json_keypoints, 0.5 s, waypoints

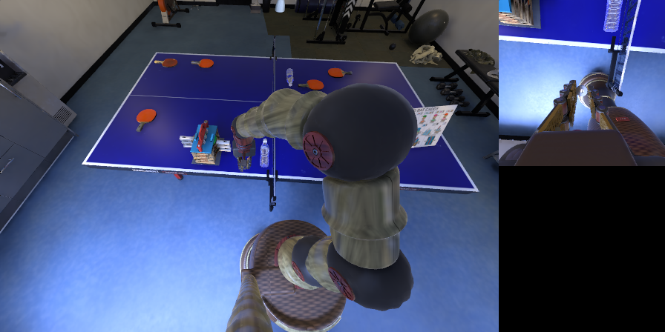R 446 191 328, 1 0 -100, -1 -100 0, 21. Base. Head -3 60. Camera 42 191 1038, 49 -3 -87, -5 -100 0
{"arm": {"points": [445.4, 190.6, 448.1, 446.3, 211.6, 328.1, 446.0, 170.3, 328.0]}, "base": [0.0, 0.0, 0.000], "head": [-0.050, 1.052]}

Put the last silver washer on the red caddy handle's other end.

{"arm": {"points": [445.5, 191.1, 447.8, 446.3, 209.7, 327.9, 446.1, 173.0, 327.8]}, "base": [37.6, 137.1, -0.055]}
